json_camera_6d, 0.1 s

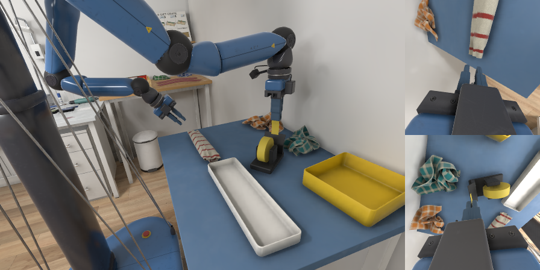R 241 -61 669, 8 92 39, -61 36 -71, 2. L -97 -67 925, 69 56 46, -67 73 11, 16. Base. Camera 397, -10 -90 -42
{"right": {"position": [0.241, -0.061, 0.669], "rotation": [0.792, 0.182, -0.583, -0.605, 0.359, -0.711], "gripper": 0.002}, "left": {"position": [-0.097, -0.067, 0.925], "rotation": [0.273, 0.387, -0.881, -0.671, 0.732, 0.114], "gripper": 0.016}, "base": [0.000, 0.000, 0.000]}

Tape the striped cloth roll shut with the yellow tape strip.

{"right": {"position": [0.237, -0.065, 0.662], "rotation": [0.792, 0.182, -0.583, -0.606, 0.358, -0.710], "gripper": 0.000}, "left": {"position": [-0.097, -0.067, 0.925], "rotation": [0.273, 0.387, -0.881, -0.671, 0.733, 0.114], "gripper": 0.016}, "base": [0.000, 0.000, 0.000]}
